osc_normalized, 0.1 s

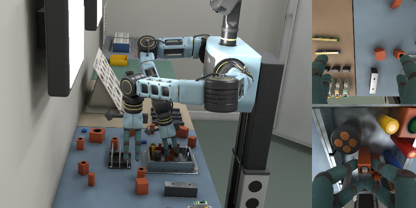R 235 11 940, -26 0 -96, 1 -100 0, 13, tips 19 -14 130, 19 15 130, -19 6 127, -19 -5 127. L 410 296 1101, 0 0 -100, 0 -100 0, 112, tips 19 66 131, 19 -66 131, -19 -66 131, -19 66 131. Base. Camera 436 1490 1722, -8 -93 -36, -100 6 6

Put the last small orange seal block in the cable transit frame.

[0.002, -0.003, -0.009, 0.000, 0.000, 0.000, 0.99, 0.000, 0.000, 0.000, 0.000, 0.000, 0.000, 0.000, 0.000, 0.000, 0.000, 0.000, 0.000, 0.000, 0.000, 0.000, 0.000, 0.000, 0.000, -1.00, 0.000, 0.000, 0.000, 0.000, 0.000, 0.000, 0.000, 0.000, 0.000, 0.000, 0.000, 0.000, 0.000, 0.000, 0.000]
